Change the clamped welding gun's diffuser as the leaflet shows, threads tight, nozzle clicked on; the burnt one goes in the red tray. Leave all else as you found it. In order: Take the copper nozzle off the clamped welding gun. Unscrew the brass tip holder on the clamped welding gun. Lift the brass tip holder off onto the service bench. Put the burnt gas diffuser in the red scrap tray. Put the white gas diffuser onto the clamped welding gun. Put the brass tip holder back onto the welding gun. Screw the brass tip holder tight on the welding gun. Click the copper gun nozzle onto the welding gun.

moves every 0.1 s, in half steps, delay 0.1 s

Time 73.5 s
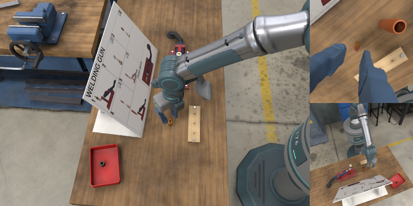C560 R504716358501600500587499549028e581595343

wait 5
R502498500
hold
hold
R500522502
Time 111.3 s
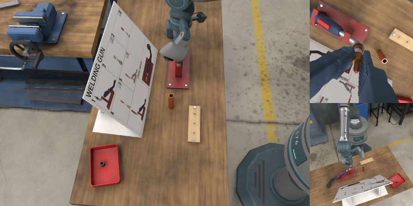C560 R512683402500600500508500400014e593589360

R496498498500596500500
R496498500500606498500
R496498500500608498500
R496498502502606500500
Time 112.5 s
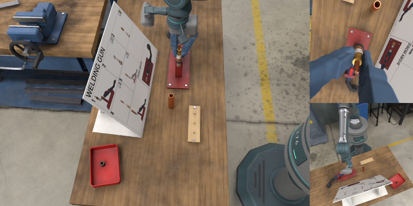C560 R510683404500600500401500516014e591591361

R500498498500530498500
R500498498500530500500
R500498498500528500500
R500498498500520500500
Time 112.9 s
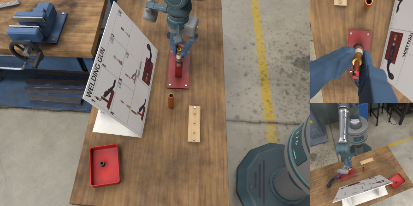C560 R510683404500600500407500537014e591591361

R502498498500496500500
hold
hold
hold
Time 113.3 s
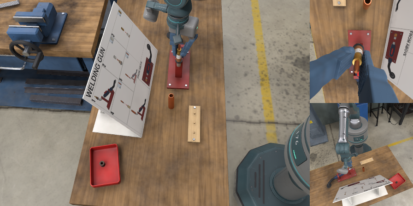C560 R510683404500600500407500537014e592591361

hold
R500498496500500500526
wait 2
R502496498
R502494500
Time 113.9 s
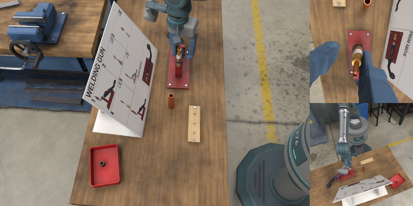C560 R510684404500600500407500537040e591591361

R500480500
R496464500
R495438491500498500500
R494422481502492502500
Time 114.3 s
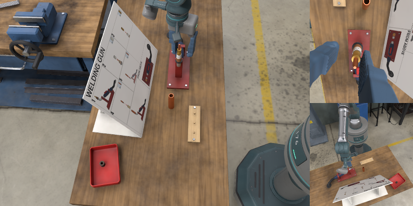C560 R509680404500600500407500537040e592590361

R492438463505470505500
R490468448509446507500
R487494436511434509500
R488504434511434511500
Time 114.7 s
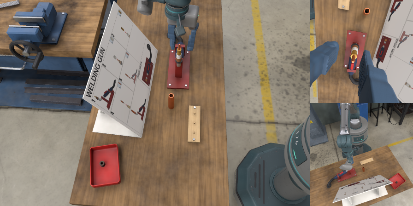C560 R508669399497600502403497523040e595586356

R487514436509434511500
R489524442511434509500
R490536452513434508500
R493542461515434508500
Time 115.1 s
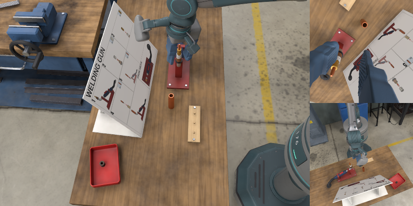C560 R504672385487599507406490468040e599581349

R494550467517434508500
R495556471517434508500
R495562471517434508500
R495564475517438508500
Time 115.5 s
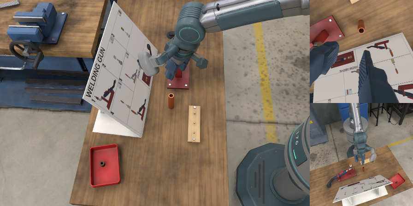C560 R502683377477597510433492426040e600580345

R496566479515448508500
R498566484511462505500
R499562490506480503500
R500552496
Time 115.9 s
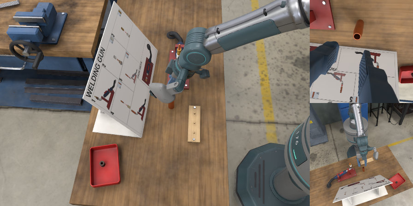C560 R501696373469595511464499407040e597582345

R502532500
hold
hold
hold
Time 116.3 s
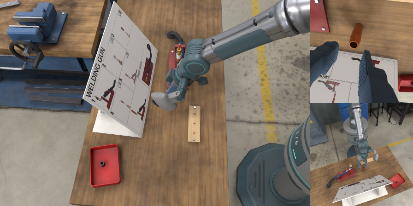C560 R501705373468594510469500405040e594584346

hold
hold
R502498500
hold
R502498500
R502498500
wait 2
R502520500
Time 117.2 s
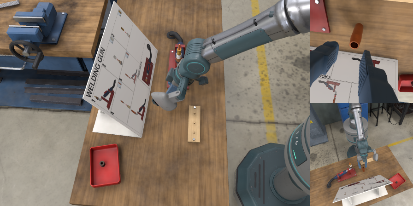C560 R501705373468594510469500405040e594584346

R502542500
R502556500
R502556500
R504554502
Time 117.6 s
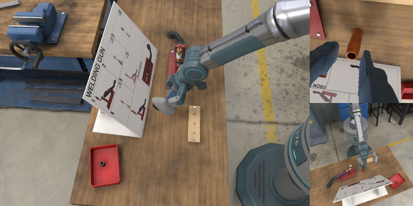C560 R501714373469594510469500405040e590587347

R504546502
R503532504
R503520504
R503510504
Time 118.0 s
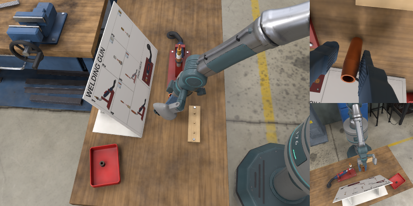C560 R501724374468594510469500405040e585592349

hold
hold
hold
R502496498500500500460
hold
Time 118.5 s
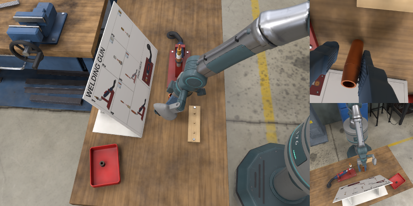C560 R501725374468594510469500405040e584593349

hold
R500498500
hold
hold
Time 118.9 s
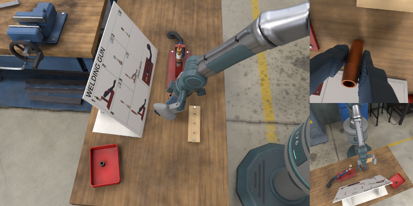C560 R501725374468594510469500405023e584593349

R502484498
R502458498
R502426498
R502402500
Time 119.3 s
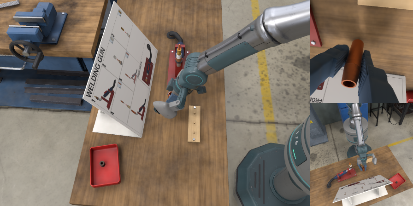C560 R501721374468594510469500405023e586591349

R502388500
R502384502
R505384509500502498500
R506386517500506500500
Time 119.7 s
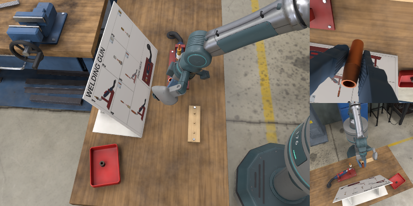C560 R501699374468594510469500405023e597582346

R509388523500508500500
R511388527500510500500
R512394538500512500500
R516402550500512500500
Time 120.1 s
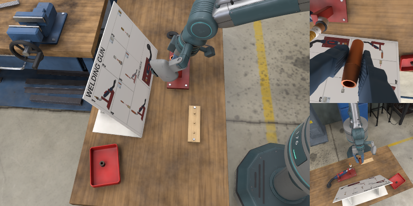C560 R503673380469594512463500407023e606576344

R522424569500512498500
R526452586500510500500
R523486581500508500500
R517510558502506500500
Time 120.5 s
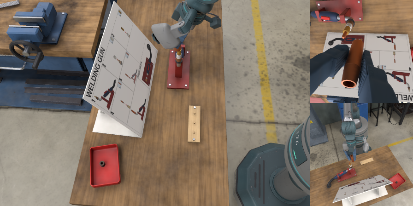C560 R508660396470594514456499410023e611574347

R509514527502504500500
R505508507
hold
R502496498
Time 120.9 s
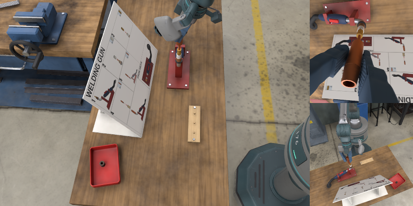C560 R509663401471594515453499411023e611575350

hold
hold
hold
R502496496
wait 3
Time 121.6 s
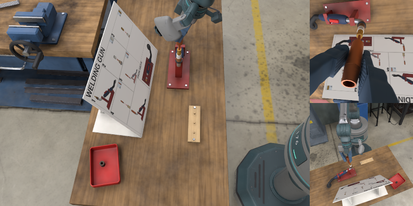C560 R509662401470594515453500411023e611575350

R502516498
R502536498
R502548498
R502548498
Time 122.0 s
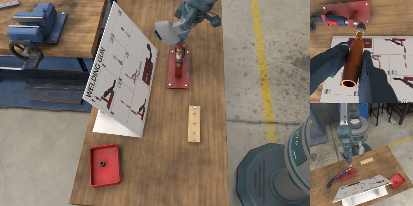C560 R509666401470594515454500411023e610575351

R502546498
R502542498
R502536498
R502528498
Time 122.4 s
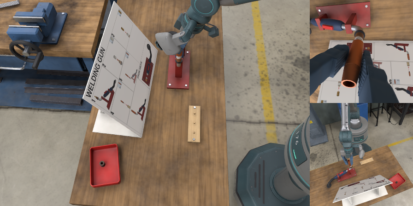C560 R509678401470594515454499411023e607577352

R502522498
R502518498
R502520498
R502522498
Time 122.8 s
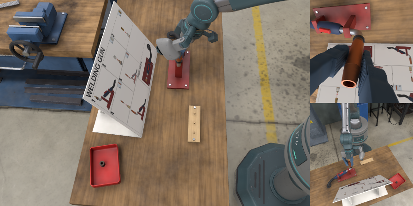C560 R509683401470594515454500411023e605578353

R500524498
R500524498
R500524498
R502516498
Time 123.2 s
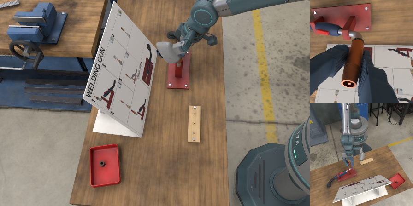C560 R509685401470594516453500412023e604579353

R502510498
R502502498
R502498498
R502492498
hold
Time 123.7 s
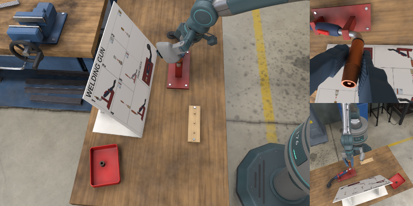C560 R509685401470594516453500411023e604579353

hold
R502492498500500500522
hold
hold
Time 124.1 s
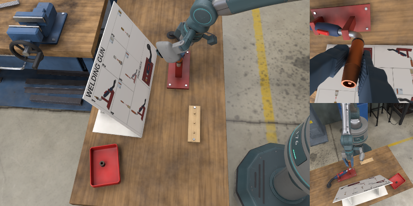C560 R509685401471594515454500411023e604579353

hold
R502498498
hold
R502498498
R503486492
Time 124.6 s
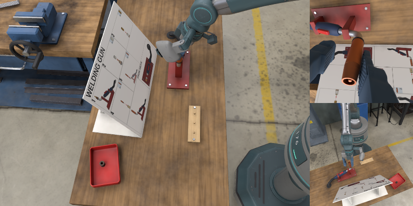C560 R509685401471594515454500411045e604579353

R506472487
R514448484
R524430483
R541420479
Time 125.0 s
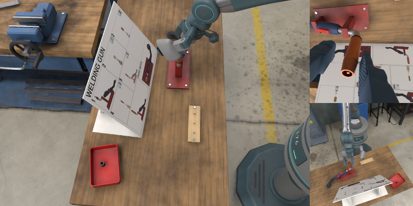C560 R510679399471594515454500411045e607577351

R557426475
R566434474
R566444474
R555456476
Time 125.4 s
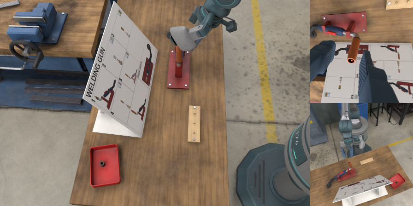C560 R521664395470594515454500411045e621570345

R540468483
R521484490
R508494497
hold
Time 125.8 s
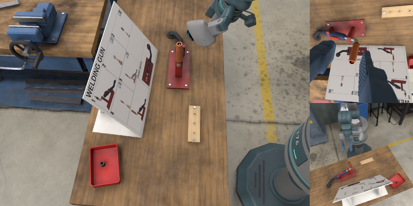C560 R529657391470594515454500411045e630567341

hold
hold
hold
hold
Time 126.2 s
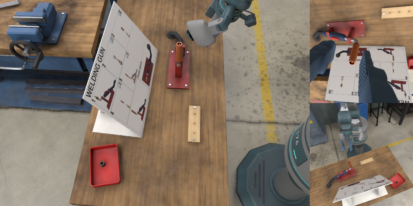C560 R529657391471594515454500411045e630567341

hold
hold
hold
hold
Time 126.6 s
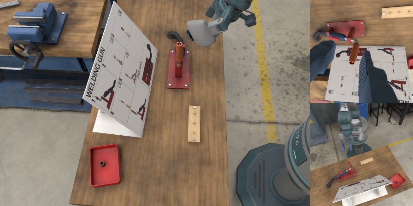C560 R529657391471594515454500411045e630567341

done
